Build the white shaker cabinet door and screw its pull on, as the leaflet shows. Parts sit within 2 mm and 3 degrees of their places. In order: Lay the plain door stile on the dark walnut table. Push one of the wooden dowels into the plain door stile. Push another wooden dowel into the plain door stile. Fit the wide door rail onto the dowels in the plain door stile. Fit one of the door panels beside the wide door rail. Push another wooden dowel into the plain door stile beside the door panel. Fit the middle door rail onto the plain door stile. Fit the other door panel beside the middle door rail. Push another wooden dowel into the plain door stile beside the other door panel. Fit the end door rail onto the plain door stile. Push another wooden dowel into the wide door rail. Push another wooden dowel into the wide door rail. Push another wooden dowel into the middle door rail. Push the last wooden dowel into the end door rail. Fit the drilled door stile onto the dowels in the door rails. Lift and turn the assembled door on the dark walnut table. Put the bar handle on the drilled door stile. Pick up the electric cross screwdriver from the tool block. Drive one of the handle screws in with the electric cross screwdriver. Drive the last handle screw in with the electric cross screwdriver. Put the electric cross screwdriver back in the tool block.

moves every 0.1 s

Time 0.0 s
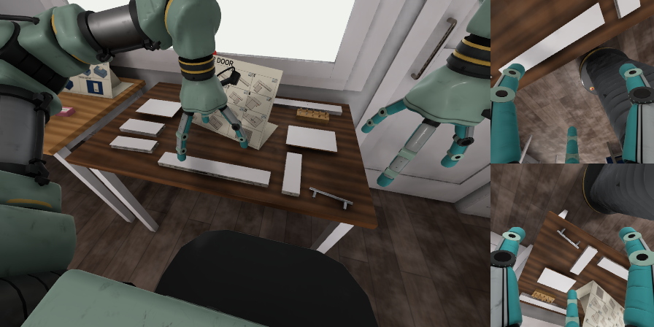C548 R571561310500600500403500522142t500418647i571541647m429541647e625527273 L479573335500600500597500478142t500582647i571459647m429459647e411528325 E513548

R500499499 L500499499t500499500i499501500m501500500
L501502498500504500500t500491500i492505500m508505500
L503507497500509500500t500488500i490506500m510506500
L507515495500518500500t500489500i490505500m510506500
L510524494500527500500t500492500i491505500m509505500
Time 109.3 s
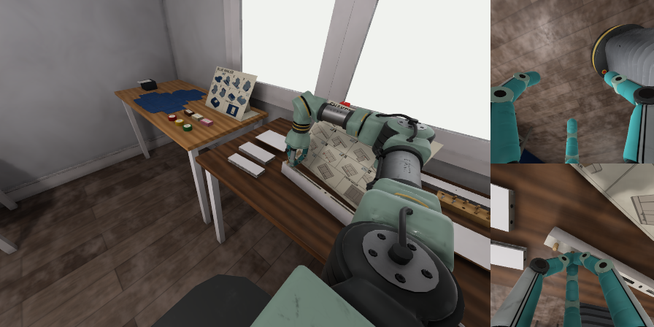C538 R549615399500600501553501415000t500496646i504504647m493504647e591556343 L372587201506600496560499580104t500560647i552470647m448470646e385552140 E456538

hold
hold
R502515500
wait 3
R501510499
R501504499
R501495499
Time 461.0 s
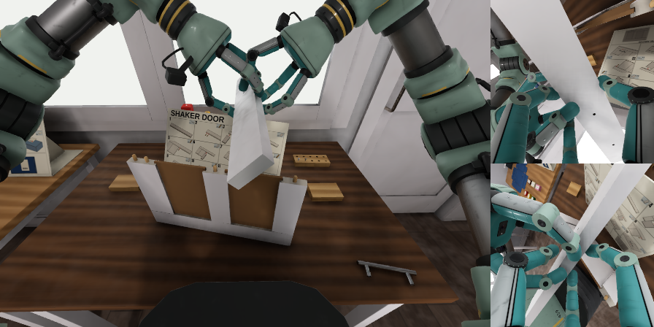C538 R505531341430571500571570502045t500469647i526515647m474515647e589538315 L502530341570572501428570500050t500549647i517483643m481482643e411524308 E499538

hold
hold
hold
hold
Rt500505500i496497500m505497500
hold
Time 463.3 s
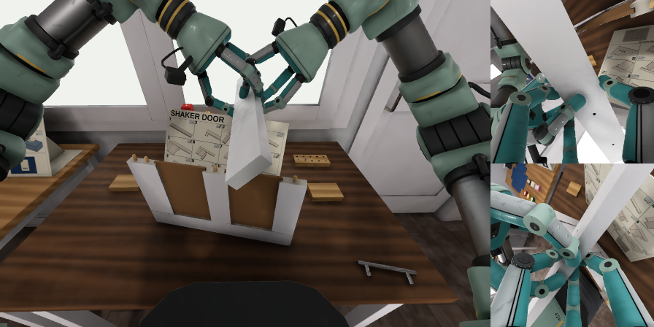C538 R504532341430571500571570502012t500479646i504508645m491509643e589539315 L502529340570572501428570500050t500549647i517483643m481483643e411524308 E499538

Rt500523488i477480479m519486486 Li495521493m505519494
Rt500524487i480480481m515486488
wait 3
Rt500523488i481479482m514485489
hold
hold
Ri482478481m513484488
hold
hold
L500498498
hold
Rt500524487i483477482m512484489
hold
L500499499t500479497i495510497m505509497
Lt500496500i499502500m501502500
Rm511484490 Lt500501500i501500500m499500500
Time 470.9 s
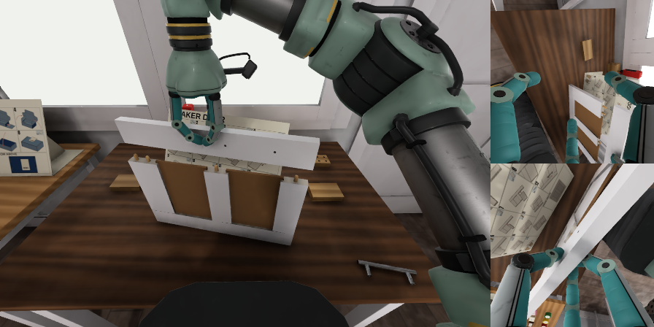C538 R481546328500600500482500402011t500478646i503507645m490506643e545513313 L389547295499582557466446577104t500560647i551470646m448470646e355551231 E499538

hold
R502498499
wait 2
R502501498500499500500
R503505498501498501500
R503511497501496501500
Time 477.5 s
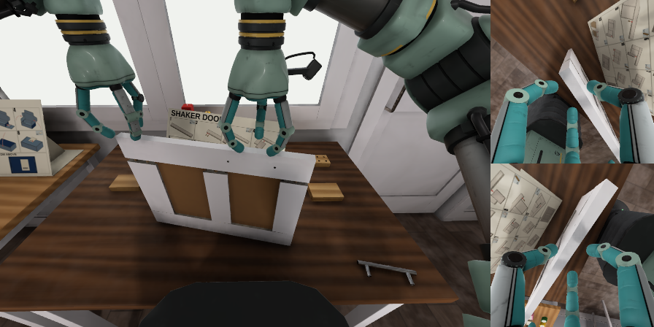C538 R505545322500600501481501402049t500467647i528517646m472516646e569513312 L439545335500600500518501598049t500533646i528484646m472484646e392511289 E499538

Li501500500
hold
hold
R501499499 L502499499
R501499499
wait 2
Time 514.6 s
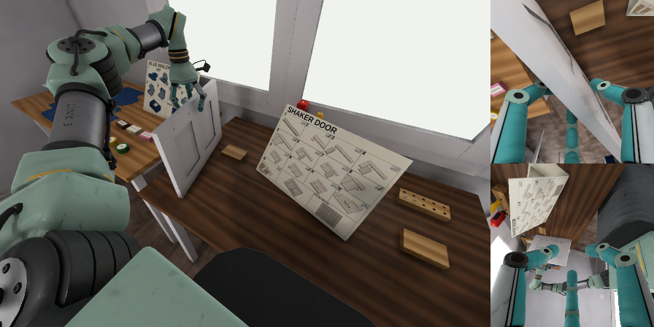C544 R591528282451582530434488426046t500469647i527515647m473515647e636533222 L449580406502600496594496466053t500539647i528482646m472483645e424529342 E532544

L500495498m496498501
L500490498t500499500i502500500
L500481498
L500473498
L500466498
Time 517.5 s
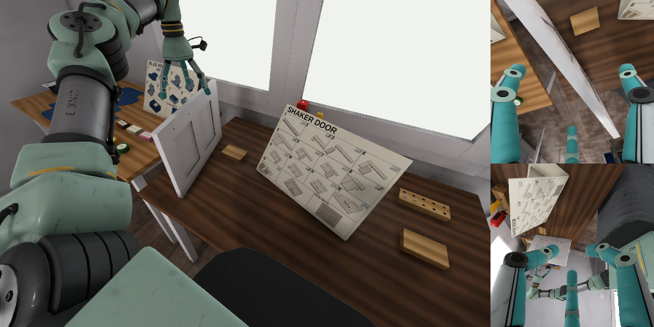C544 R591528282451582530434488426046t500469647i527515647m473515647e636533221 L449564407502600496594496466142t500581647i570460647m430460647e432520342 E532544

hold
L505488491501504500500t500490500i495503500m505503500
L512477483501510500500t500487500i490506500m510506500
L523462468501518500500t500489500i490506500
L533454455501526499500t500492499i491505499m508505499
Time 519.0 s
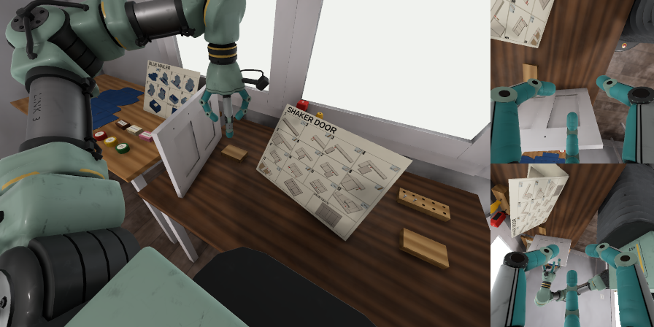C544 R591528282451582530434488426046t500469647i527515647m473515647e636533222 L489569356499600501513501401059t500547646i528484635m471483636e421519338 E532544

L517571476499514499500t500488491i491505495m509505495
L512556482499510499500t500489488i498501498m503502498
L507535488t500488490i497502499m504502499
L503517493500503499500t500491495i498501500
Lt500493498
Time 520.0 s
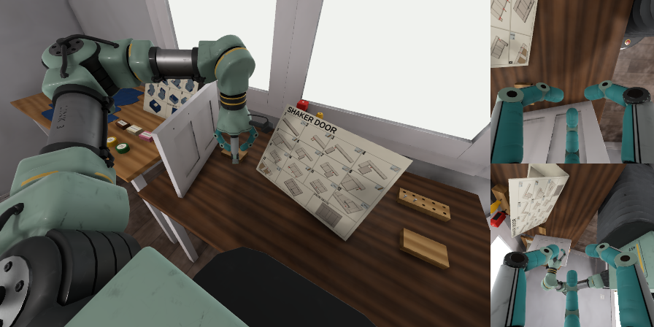C544 R591528282451582530434488426046t500469647i527515647m473515647e636533222 L493588350500600500502500400032t500527633i520489632m481489632e423529342 E532544

L499499500
hold
hold
L500499500
hold
hold
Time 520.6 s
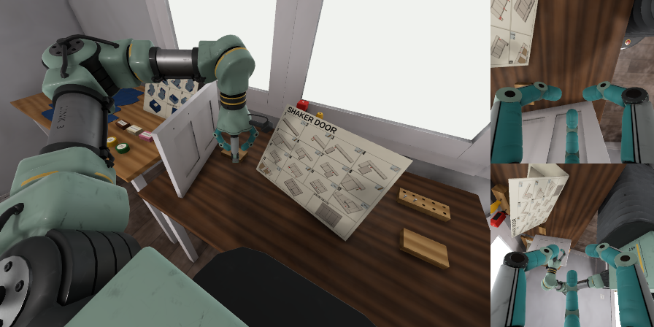C544 R591528282451582530434488426046t500469647i527515647m473515647e636533222 L493588351500600500502500400034t500525633i522487633m478487633e423530342 E532544

hold
B499499497
B496495490
B492489478
B487482465
B482476453
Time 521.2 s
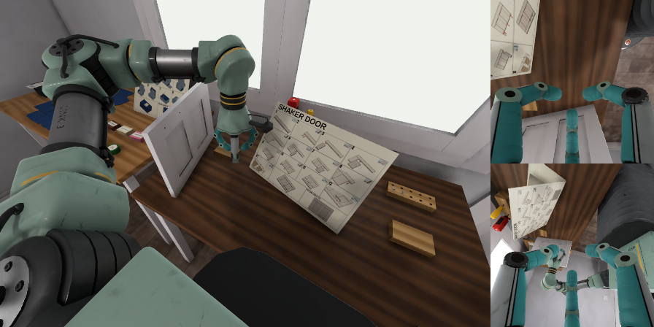C544 R591528282451582530434488426046t500469647i527515647m473515647e637533220 L493588350501600500502500400034t500525633i522487633m478487633e424529340 E532544

B478471444
B475467435
B472464427
B469462421
B467460418
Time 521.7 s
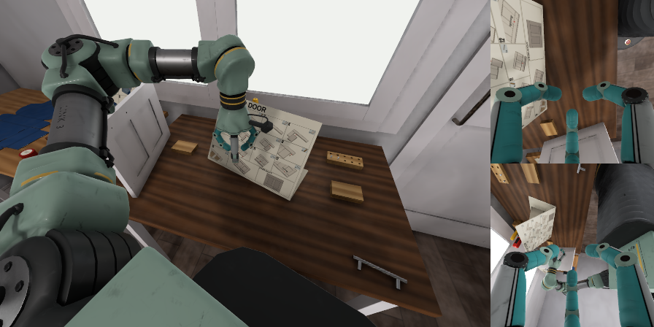C544 R591528282451582530434488426046t500469647i527515647m473515647e635533221 L493588350500600500502500400034t500525633i522487633m478487633e422529341 E532544

B467459416
B467459416
B468460418
B469462422
B472465428
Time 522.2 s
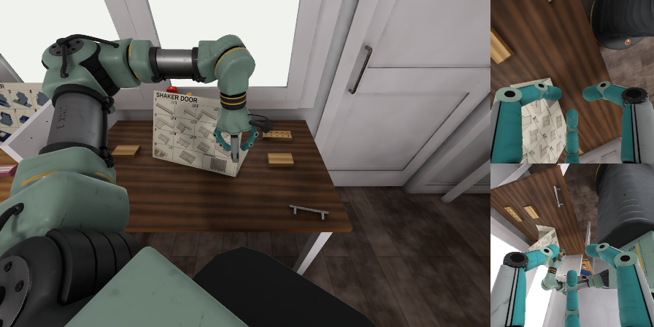C544 R591529282451582530434488426046t500469647i527515647m473515647e635533222 L493587351500600500502500400034t500525633i522487633m478487633e422529342 E532544

B475468436
B479473445
B482478455
B487483466
B492489478
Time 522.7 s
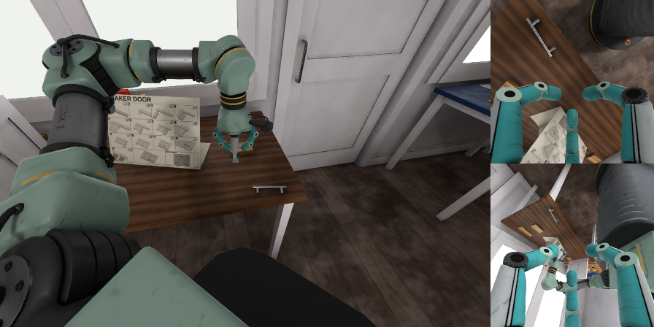C544 R591528282451582530434488426046t500469647i527515647m473515647e635533223 L493588351500600500502500400034t500525633i522487633m478487633e422530343 E532544

hold
hold
hold
hold
hold
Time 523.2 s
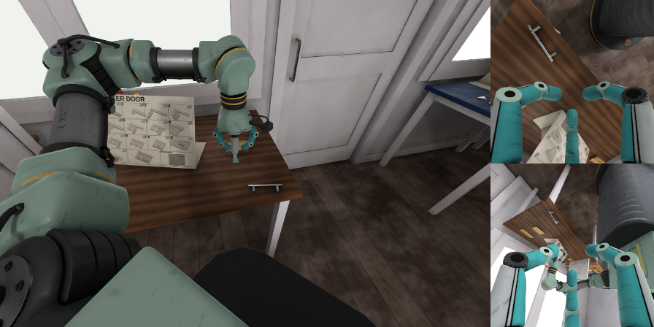C544 R591528282451582530434488426046t500469647i527515647m473515647e636533221 L493588351500600500502500400034t500525633i522487633m478487633e423530342 E532544

hold
hold
hold
hold
hold
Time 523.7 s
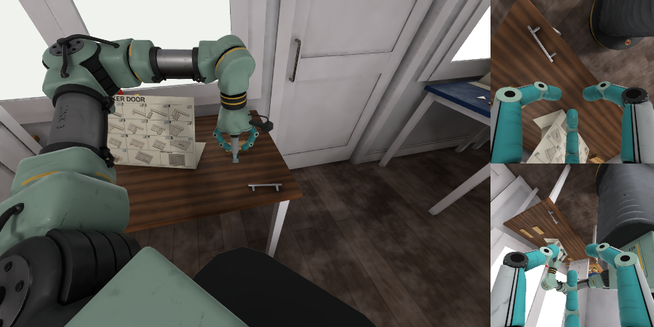C544 R591528282451582530434488426046t500469647i527515647m473515647e636533222 L493588351500600500502500400034t500525633i522487633m478487633e423530342 E532544

hold
hold
L504509503
L509521508
L516540515
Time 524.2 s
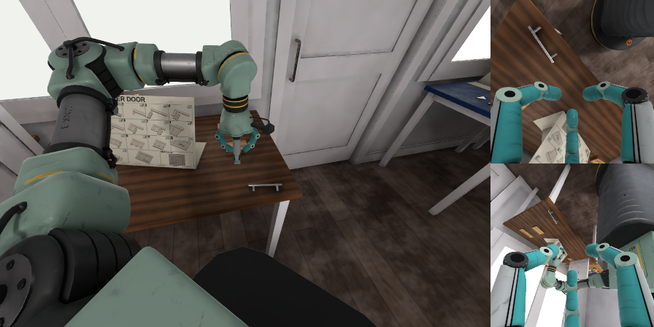C544 R591528282451582530434488426046t500469647i527515647m473515647e636533222 L495591352500600500502500400034t500525633i522487633m478487633e424531343 E532544

L522555521
L526566526
L529572528
L529573528
L528570526
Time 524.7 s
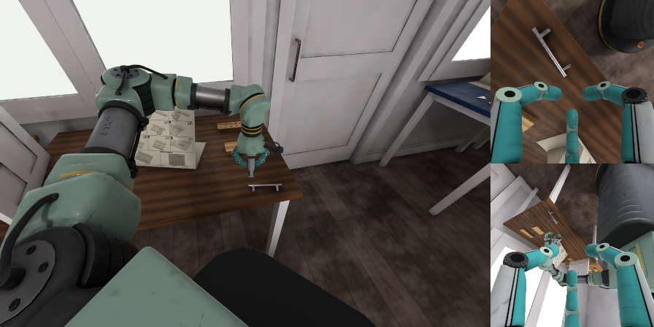C544 R591528282451582530434488426046t500469647i527515647m473515647e636533222 L505617363500600499502499400034t500525633i522487633m478487633e436543349 E532544

L524560522501501499500
L518546517
L511528510
L505513505
hold
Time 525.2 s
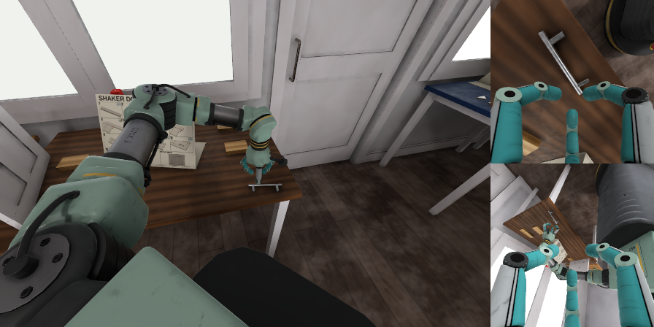C544 R591528282451582530434488426046t500469647i527515647m473515647e636533221 L511633368500600500501500400034t500525633i522487633m478487633e445553351 E532544

L500500500
hold
hold
L500506499
L500513499
L500525499
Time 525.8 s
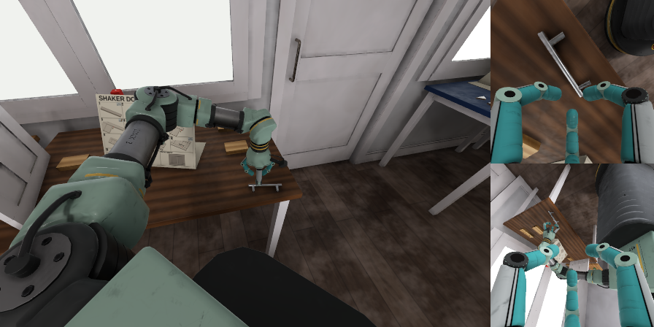C544 R591528282451582530434488426046t500469647i527515647m473515647e636533222 L511635368500600500501500400034t500525633i522487633m478487633e445554351 E532544

L500533500500499501500
L500534500
L500530500
L500522499
L500515499
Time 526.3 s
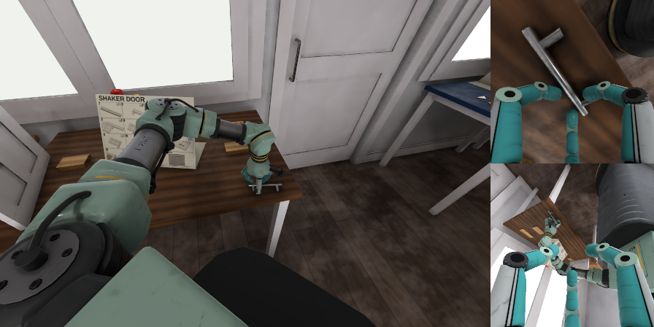C544 R591528282451582530434488426046t500469647i527515647m473515647e636533221 L511647369499600500502500400034t500525633i522487633m478487633e448561351 E532544

hold
L499503499
hold
hold
Lt500495500i496502500m504502500
L499500499t500494500m504503500
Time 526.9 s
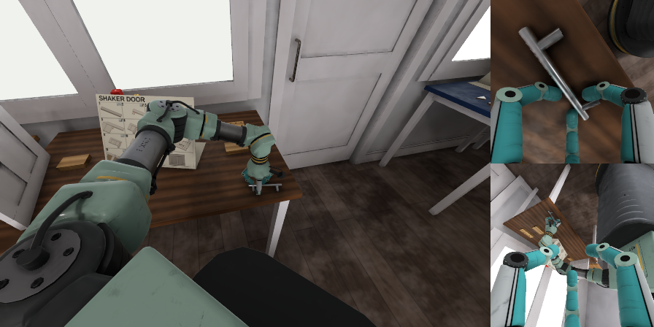C544 R591528282451582530434488426046t500469647i527515647m473515647e636533222 L512648369500600500502500400030t500523632i520488632m480488633e448563351 E532544

Li496503500m504503500
Lt500497500i496503500m504503500
Lt500497500i496502500m504502500
Li496502500m504502500
Lt500497500i496502500m504502500
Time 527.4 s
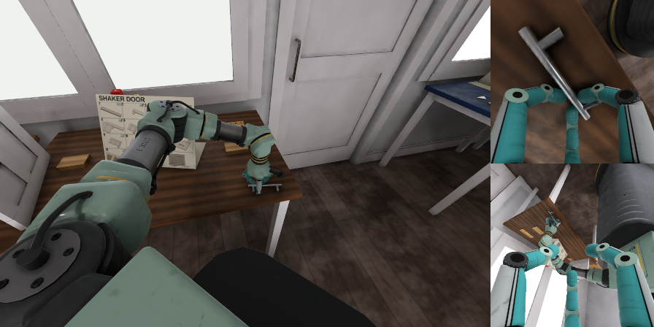C544 R591528282451582530434488426046t500469647i527515647m473515647e636533222 L512648369500600500502500400018t500517632i515491632m485491632e449563351 E532544

Lt500501500i496503500m504502500
Li496503500m499500500
Li496503500
Li496503500
Li496503500
Li496503500
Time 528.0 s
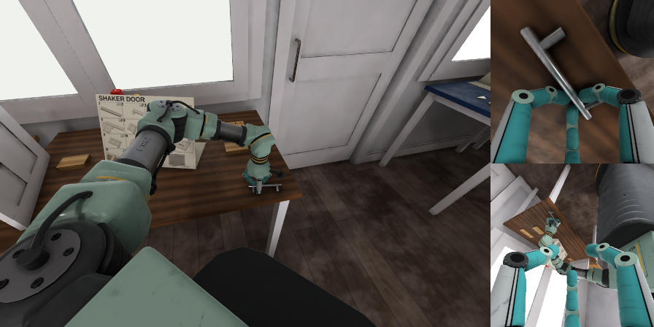C544 R591528282451582530434488426046t500469647i527515647m473515647e636533222 L512648369500600500502500400016t500519633i510494633m485492633e449563351 E532544

Li496503500
Li496503500
Li496504500
Lt500496498i497503497m503502498
Lt500492496i493505493m509505494
L498500499t500488493i488508488m513507490
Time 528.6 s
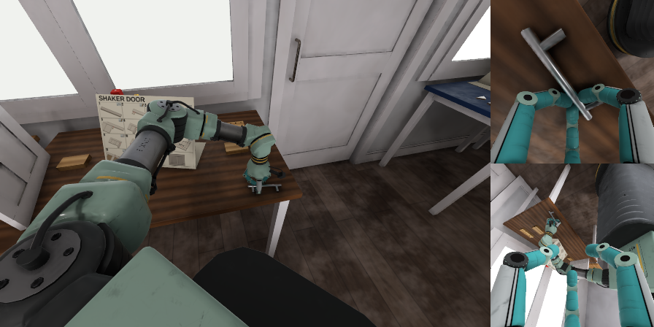C544 R591528282451582530434488426046t500469647i527515647m473515647e636533222 L512649369500600500502500400008t500518632i504495631m490494629e449563351 E532544

Lm511506492
Lt500489494i490509491m509506494
hold
L499499499
L499500499m509506493
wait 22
Rt500497501i502501501m498502501
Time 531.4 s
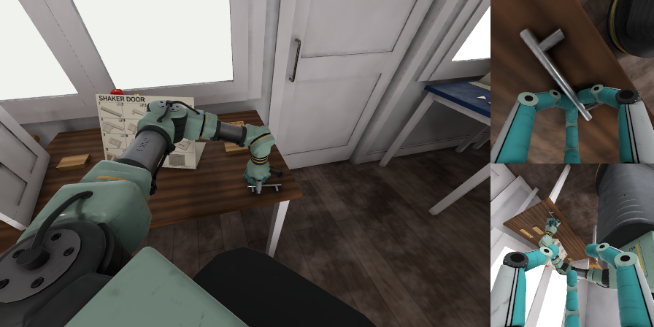C544 R591528282451582530434488426046t500469647i527515647m473515647e636533222 L511649369500600500502500400006t500517632i503495631m491494630e448563351 E532544

Rt500485504i513507504m488508504
Rt500471504i528516504m472516504
Rt500460500i534520500m466519500
Rt500464496i532519496m468518496
hold
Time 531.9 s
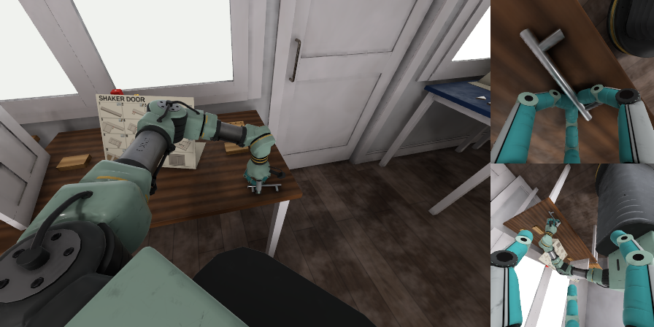C544 R591528282451582530434488426135t500424648i565538649m435537649e636533222 L511649369500600500502500400006t500517632i503495631m491494630e448563351 E532544

Rm490506497
Rt500497499
Li491509491m508506493
Li490510490m509506493
R498503501501497499500t500513500i493496500m507496500 L499496500
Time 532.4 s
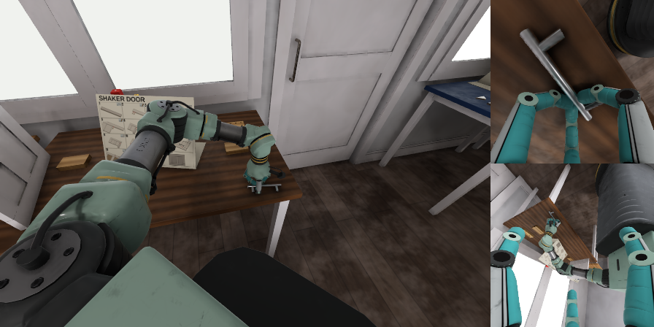C544 R591528282451582530434488426142t500418647i571541647m430540647e636533222 L511649369500600500502500400006t500517632i503495631m491494630e448563351 E532544

R496510503503492498500t500513500i490494500m510494500 L499490500
R492522507507484496500t500511500i491495500m510495500 L501480499500502499500
R488534511510475495500t500506499i491495499m509495499 L505467496500505497500
R485543515513468494500t500505500i491495500m509495500 L511463491500510494500
R484549517516464494500t500505500i491495500m509494500 L517468484501516491500
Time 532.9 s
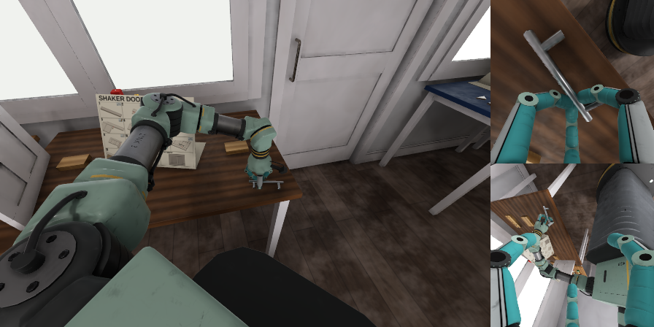C544 R588538285449582526452498412114t500434647i556533647m444532647e636539224 L513641368502600500498500400006t500517632i503495631m491494630e447558351 E532544

R483551518517463494500t500506500i490494500m510494500 L522476479502522489500
R483553518518462495500t500507500i491495500m510494500 L525482477503525488500
R483553517518462495500t500507500i491495500m510495500 L527484476504526487500
R483553518519462496500t500508500i490494500m510494498 L527486476505525487500
R483553517520462497500t500508500i490494496m510494494 L528486476505525487500
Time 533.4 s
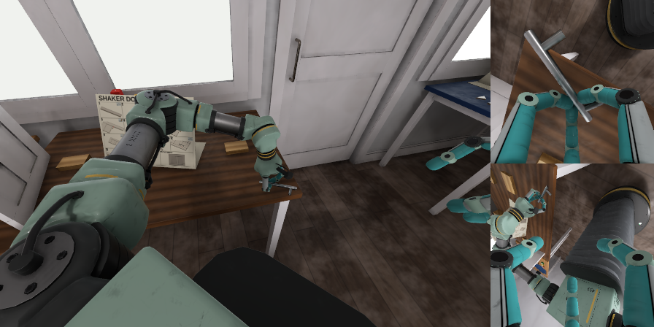C544 R581560293443580517507525403082t500446647i541524647m461523646e636552229 L524633359519598501464508407006t500517632i503495631m491494630e445556351 E532544

R483553518520462498500t500508500i490494492m510494490 L528486475506525487500
R483553518521462498500t500508500i489494487m511494488 L528486475507525487500
R483553518521462499500t500511494i491495489m504498494 L527486475508525487500
R483553518522463500500t500512490i496498494m504498495 L527486476509525487500
R483553518522463501500t500512488i497498498m502499498 L527486475510524487500
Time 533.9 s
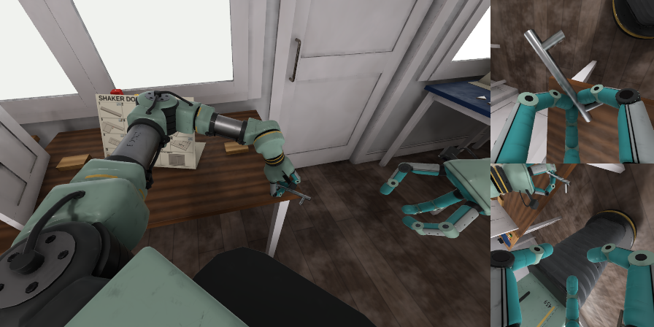C544 R575582300437577507552549430051t500462639i527516633m472516633e634564235 L536628350536593502438526426006t500517632i503495631m491494630e445557351 E532544

R483553518523464502500t500510493i498499498 L527486475511524487500
R483553518523464502500t500508500i490494495m509495495 L527486475512523487500
R483552517524464503500t500498502i500499500m501499500 L527486476513523488500
R483552517524465504500t500499498 L527486476513522488500
R485547515522469504500t500500496i504503502e484525519 L528486475514522488500
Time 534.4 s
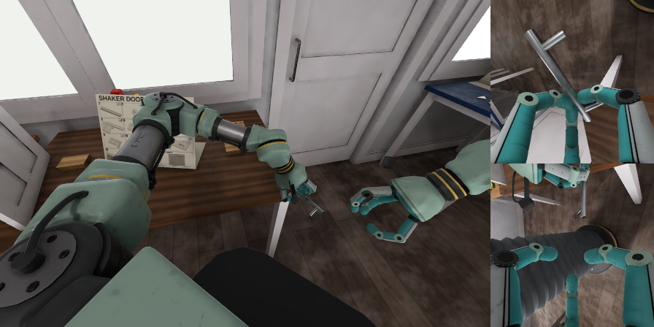C544 R569600307433574500572565474042t500468636i524513632m476514632e629575242 L546624342550586503426545451006t500517632i503495631m491494630e448558351 E532544

R488539512518475504500t500504498i495498498m505497498e485522517 L528486475515522487500
R491526509513482502500t500499500i501501500m499501500 L527487475516521487500
Rt500500499 L526487475516520488500
L524488478515518489500
L520490481512514491500
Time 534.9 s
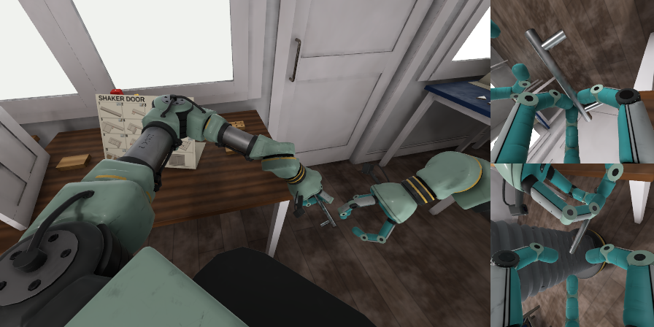C544 R565611310431572495572569504043t500470633i526515632m475515632e625580246 L558618332566575504426566487006t500517632i503495631m491494630e454560351 E532544

R499499499501500500500 L514493487509510494500
L507495492
hold
hold
L499498499500500499500
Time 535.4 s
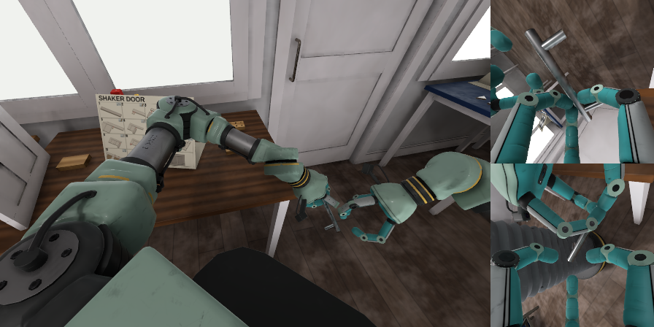C544 R565611310431572496572569504044t500470632i526515632m474515632e625580246 L561617329569572504428569496006t500517632i503495631m491494630e456560351 E532544

hold
R500499499
B501501501
B505506508
B512516520
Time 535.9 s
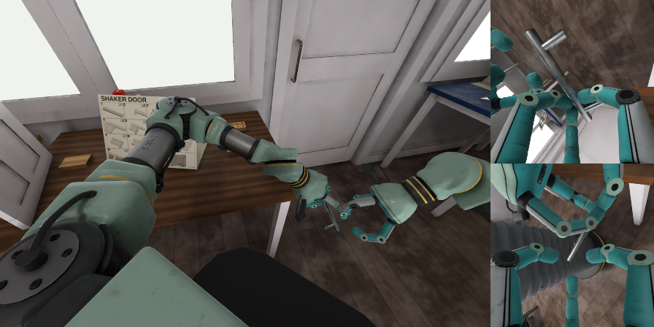C544 R565611311430572496572570504044t500470632i526515632m474515632e625581245 L561617330569572504428569496006t500517632i503495631m491494630e456561352 E532544

B521528535
B529539547
B534548557
B536552562
B536552562
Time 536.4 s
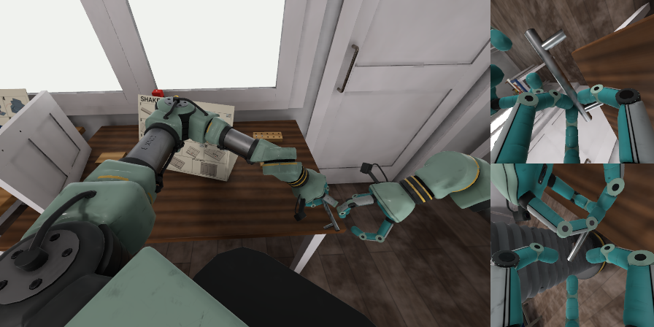C544 R565612310431572495572569504044t500470632i526515632m474515632e626580239 L560618330569572504428569495006t500517632i503495631m491494630e459561348 E532544

B534549559
B530542551
B524532540
B516521526
L503498495
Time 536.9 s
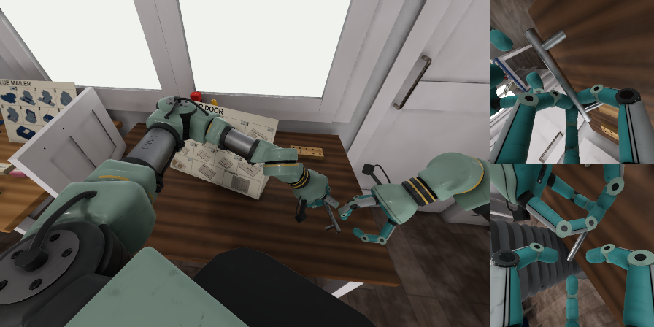C544 R566612309431572495572569504044t500470632i526515632m474515632e626580242 L561617328570572504428570495006t500517632i503495631m491494630e457560349 E532544

hold
hold
hold
hold
hold
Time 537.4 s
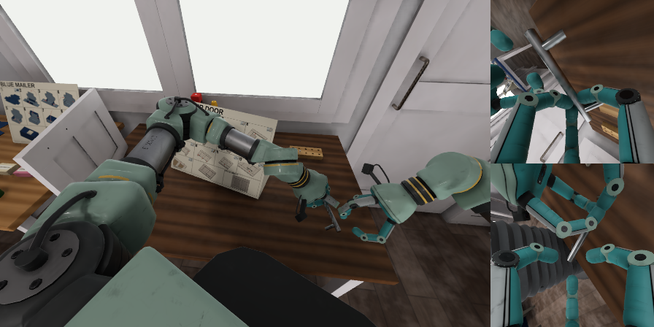C544 R565611311431572496572570504044t500470632i526515632m474515632e624580246 L561617330569572504428569495006t500517632i503495631m491494630e455561352 E532544

hold
hold
hold
hold
hold
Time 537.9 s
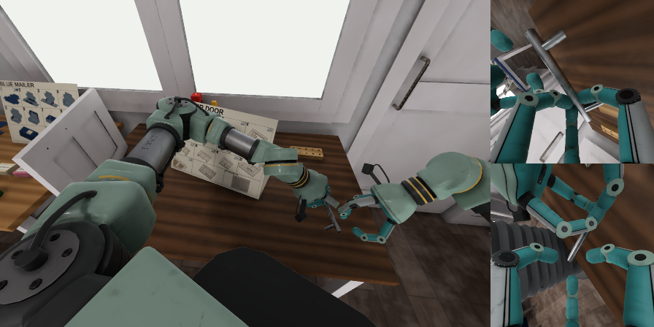C544 R566611310431572496572569504044t500470632i526515632m474515632e625580246 L561617330569572504428570495006t500517632i503495631m491494630e456561352 E532544

R499499499
hold
hold
R499501499501499500500
R497506500502497501500
R493513501503495502500
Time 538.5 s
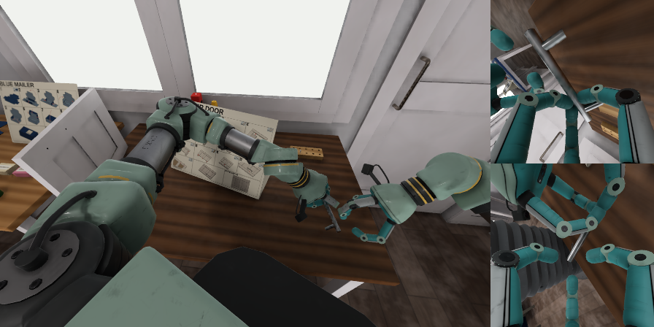C544 R565612310431572496572569505044t500470632i526515632m474515632e625581246 L561617330569572504428570495006t500517632i503495631m491494630e456561351 E532544

R487521501503493502500
R484523500503494502500
R483521499
R484515498
R485509497
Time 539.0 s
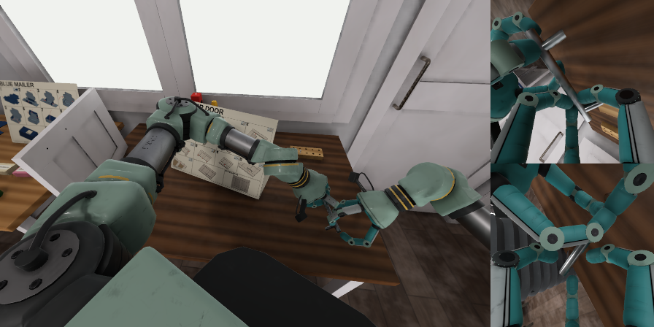C544 R561620311429570493569571512044t500470632i526515632m474515632e622586247 L561617329569572504428569495006t500517632i503495631m491494630e456561351 E532544

R489505497
R493502498
hold
hold
R499499499
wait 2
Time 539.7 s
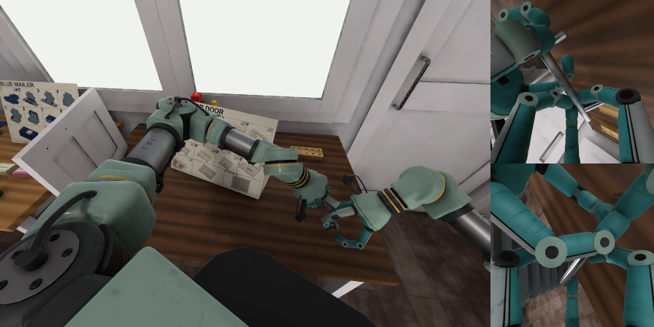C544 R557622310429570493569571512044t500470632i526515632m474515632e621587247 L561617330569572504428570495006t500517632i503495631m491494630e456561351 E532544

hold
R500499498
hold
R501499498
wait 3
Rt500502500
R499498499t500506500i496498500m504498500
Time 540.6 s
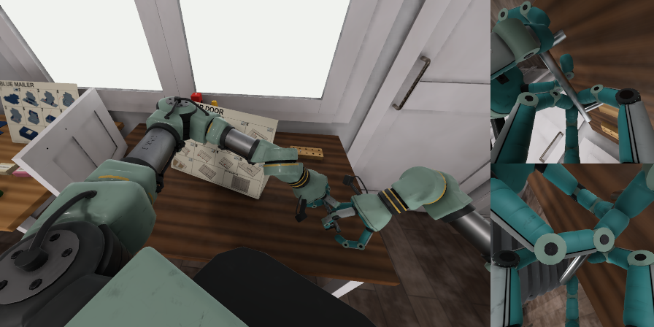C544 R558622310429570493569571512043t500471632i526515632m474515632e621587247 L561617330569572504428570495006t500517632i503495631m491494630e456561351 E532544

hold
Rt500505500m504498500
Rt500503500i496498500m504498500
Rt500502500i496498500m504497500
Rt500502500i496498500m504497500
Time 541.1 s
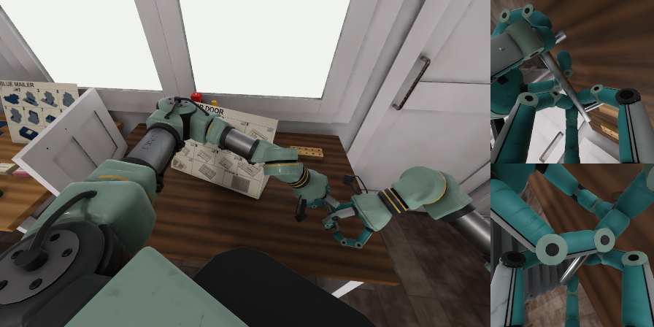C544 R558622310429570493569571512029t500477632i520512632m480511632e621587247 L561617330569572504428570495006t500517632i503495631m491494630e456561351 E532544

Rt500503500i496498500m504497500
Rt500503500i496498500m504498500
Rt500503500i496497500m504498500
Rt500504500i496497500m504498500
Rt500504500i496497500m504498500
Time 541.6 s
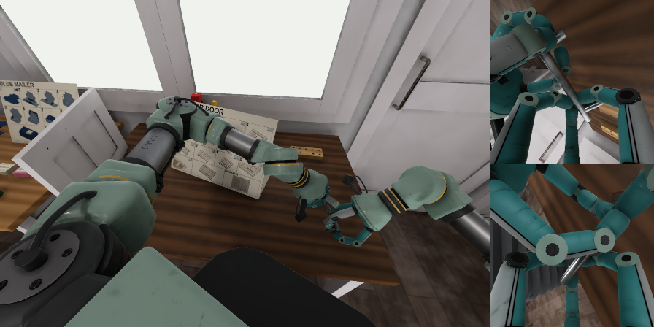C544 R558622310429570493569571512017t500482633i514508632m486508632e621587247 L561617330569572504428570495006t500517632i503495631m491494630e456561351 E532544

Rt500504500i496498500m504498500
Rt500504500i496498500m504498500
Rt500504500i496498500m504497500
Rt500505500i500500501m504497500
Rt500502498i496498497m504498497
